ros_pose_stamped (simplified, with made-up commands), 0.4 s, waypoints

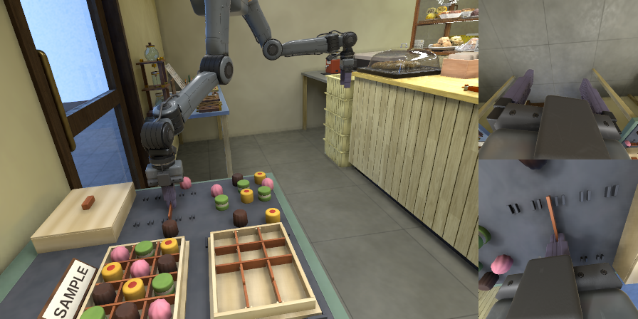R -100 -580 945, 0 0 -100, -96 -28 0, 3. L 541 286 1114, 0 0 -100, 0 -100 0, 94. Base. Camera 231 -1260 1369, -16 91 -39, 99 14 -8
right_pose: {position: {x: -0.0998, y: -0.5796, z: 0.9448}, orientation: {x: 0.799, y: -0.602, z: -0.001, w: 0.000}}
right_gripper: {position: 0.0030}
left_pose: {position: {x: 0.5415, y: 0.2857, z: 1.1137}, orientation: {x: -1.000, y: 0.000, z: 0.000, w: 0.000}}
left_gripper: {position: 0.0940}
base: {forward: 0.0000, left: 0.0000, turn_left: 0.000}

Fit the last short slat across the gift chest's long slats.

right_pose: {position: {x: -0.0920, y: -0.5881, z: 1.0002}, orientation: {x: 0.791, y: -0.612, z: 0.000, w: 0.002}}
right_gripper: {position: 0.0000}
left_pose: {position: {x: 0.5415, y: 0.2857, z: 1.1138}, orientation: {x: -1.000, y: 0.000, z: 0.000, w: 0.000}}
base: {forward: -0.0001, left: 0.0000, turn_left: 0.000}
